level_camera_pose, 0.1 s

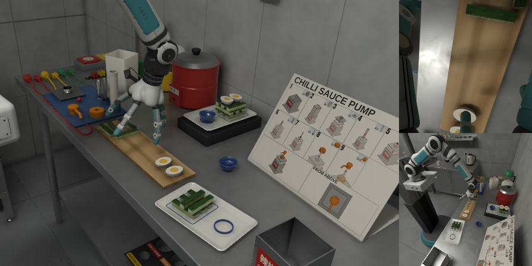R -162 571 1072, -31 95 2, 95 31 -9, 158, tips 0 -90 147, 113 -36 129, 53 73 146, -52 73 147, -112 -36 130. Camera 672, 3 48 87, 100 -5 0
R460643518469595502595531491158t500500500i500500500m500500500r500500500l500500500

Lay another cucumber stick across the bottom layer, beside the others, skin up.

R455643525470595509591531472158l499500499
